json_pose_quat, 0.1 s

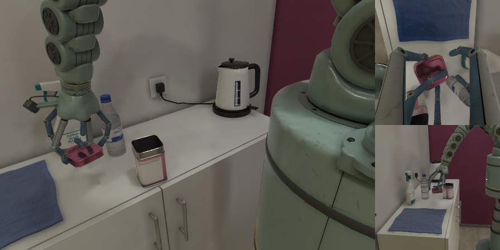R 562 260 129, 36 8 -93, 47 -88 11, 93, tips 0 -50 191, 56 -18 191, 34 47 192, -29 40 192, 18 6 171. Camera -50 360 470, 71 -54 -46, -62 -78 -5
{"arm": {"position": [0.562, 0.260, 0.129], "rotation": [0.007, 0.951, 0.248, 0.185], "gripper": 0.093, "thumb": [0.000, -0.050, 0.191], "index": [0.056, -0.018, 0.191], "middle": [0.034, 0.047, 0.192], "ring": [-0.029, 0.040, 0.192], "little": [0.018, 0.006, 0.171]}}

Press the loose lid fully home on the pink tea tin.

{"arm": {"position": [0.544, 0.225, 0.162], "rotation": [0.020, 0.966, 0.185, 0.179], "gripper": 0.078, "thumb": [0.000, -0.037, 0.190], "middle": [0.034, 0.048, 0.192], "ring": [-0.018, 0.025, 0.189]}}
